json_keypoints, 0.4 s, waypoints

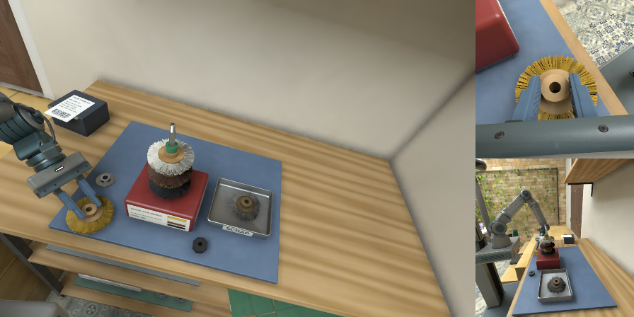R 374 -87 48, -40 -63 -67, -85 53 0, 31. Camera 51 -317 605, 70 -16 -70, -1 -98 22
{"arm": {"points": [421.5, -11.8, 127.6, 395.4, -100.9, 47.4, 352.2, -73.8, 47.6]}}

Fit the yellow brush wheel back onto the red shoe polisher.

{"arm": {"points": [417.5, -12.4, 162.0, 381.8, -95.0, 82.0, 364.4, -85.2, 82.1]}}
